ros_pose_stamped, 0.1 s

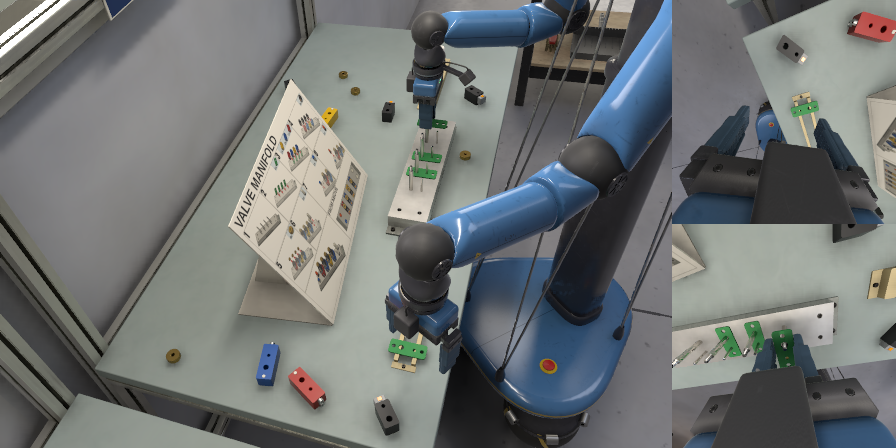R 265 -241 106, -1 0 -100, -69 -73 0, 28. L 597 276 140, 0 0 -100, 30 -96 0, 94. Base. Camera 866 688 953, -24 -64 -73, -90 43 -9
right_pose: {position: {x: 0.2648, y: -0.2413, z: 0.1055}, orientation: {x: 0.929, y: -0.370, z: -0.003, w: 0.000}}
right_gripper: {position: 0.0277}
left_pose: {position: {x: 0.5971, y: 0.2765, z: 0.1396}, orientation: {x: 0.989, y: 0.150, z: -0.001, w: 0.001}}
left_gripper: {position: 0.0940}
base: {forward: 0.0000, left: 0.0000, turn_left: 0.000}

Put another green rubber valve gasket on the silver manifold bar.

right_pose: {position: {x: 0.2640, y: -0.2415, z: 0.0933}, orientation: {x: 0.929, y: -0.370, z: -0.002, w: 0.000}}
right_gripper: {position: 0.0000}
left_pose: {position: {x: 0.5970, y: 0.2765, z: 0.1397}, orientation: {x: 0.989, y: 0.150, z: -0.001, w: 0.001}}
base: {forward: -0.0001, left: 0.0002, turn_left: 0.000}
